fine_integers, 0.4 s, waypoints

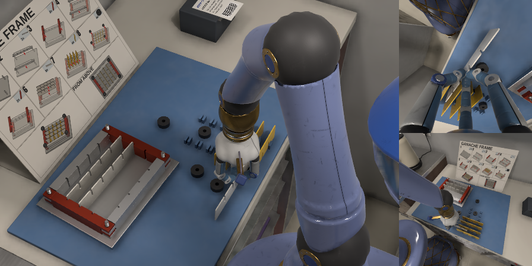R 308 -172 858, 0 0 -100, 100 1 0, 0, tips 0 -8 147, 6 5 146, -6 5 147. Base. Camera 6 505 1912, 31 -55 -78, -88 -48 -2
30787,-17208,85776,-22067,-22326,69,0,0,-772,14724,593,529,14615,-606,505,14663,0,0,0

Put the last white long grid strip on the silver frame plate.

32050,-16554,91764,-22073,-22334,64,0,0,501,14061,-543,-520,13819,578,-388,13768,2,-2,-3
